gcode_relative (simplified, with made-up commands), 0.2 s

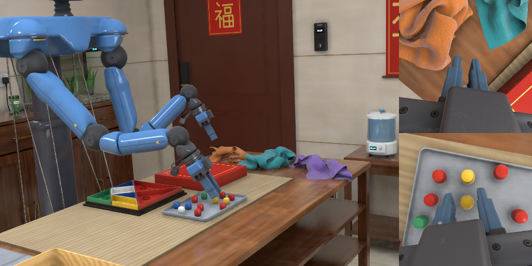R 740 -44 873, 48 19 -85, 36 -93 0, 34. L 414 454 952, 35 26 -90, 55 -83 -2, 13. Base. Camera 1698 -1468 1386, -57 80 -18, 82 57 -6

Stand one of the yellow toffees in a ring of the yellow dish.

T1 G91 G1 X0.3 Y0.1 Z-8.9
